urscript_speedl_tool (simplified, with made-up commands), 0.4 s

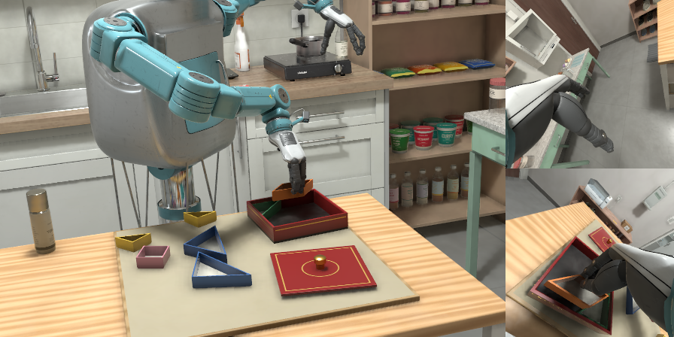R 71 558 1540, 2 100 0, 26 -1 -97, 0, tips 15 39 124, 24 51 126, 7 53 125. L 251 318 2080, 0 100 0, -88 0 48, 96, tips 15 12 123, 21 -106 124, 4 -106 125. Base. Camera 641, -2 31 95, 100 6 0

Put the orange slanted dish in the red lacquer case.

right: speedl(in_tool([-0.002, -0.004, 0.056, 0.00, 0.01, -0.03]), a=5)
right: rq_move(255)
right: set_thumb([0.000, 0.000, 0.000])
right: set_index([0.000, 0.000, 0.000])
right: set_middle([0.000, 0.000, 0.000])
left: speedl(in_tool([0.000, 0.000, 0.000, 0.00, 0.00, 0.00]), a=5)
left: rq_move(0)
left: set_thumb([0.000, 0.000, 0.000])
left: set_index([0.000, 0.000, 0.000])
left: set_middle([0.000, 0.000, 0.000])
set_base([0.000, 0.000, 0.000])
